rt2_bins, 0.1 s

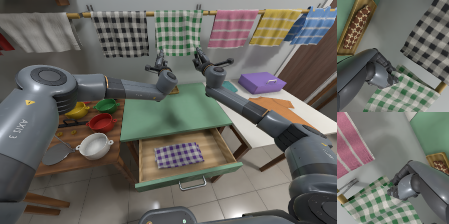R 789 -235 1118, 74 32 59, 65 -17 -74, 0, tips 17 39 124, 24 51 125, 6 46 124, -14 43 56. L 770 -33 1119, 78 -18 60, -62 -30 73, 0, tips 17 -39 124, 24 -51 125, 6 -47 125, -14 -43 56. Base. Head -6 45. Camera 131 -8 1321, 71 -7 -70, -10 -100 0

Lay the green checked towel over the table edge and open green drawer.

0 128 127 128 129 127 128 255 128 128 128 128 128 128 128 128 128 128 128 128 128 128 128 128 128 128 255 128 128 128 128 128 128 128 128 128 128 128 128 128 128 128 128 128
